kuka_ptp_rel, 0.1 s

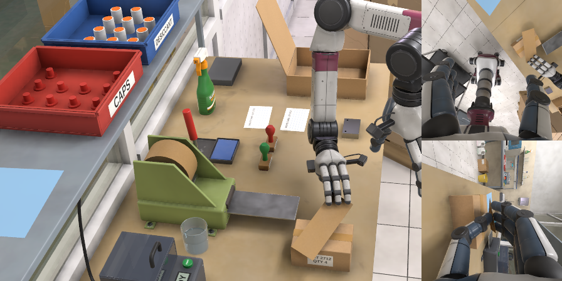R joints 111 65 2 107 -125 56 6, 407 -289 111, 47 86 -21, 10 18 98, 0, tips 0 -7 144, 23 7 146, 0 8 147, -23 8 146. L joints 127 7 78 83 127 88 -19, 458 -41 406, 0 0 -100, 0 -100 0, 126, tips 0 76 145, 23 -74 147, 0 -74 147, -23 -74 147. Torso joints 298. Camera 1188 646 1187, -36 -73 -58, -86 50 -10

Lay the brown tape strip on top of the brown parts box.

R: PTP_REL {A1 -1.78, A2 -0.76, A3 0.86, A4 -0.73, A5 0.71, A6 -0.17, A7 -0.23}
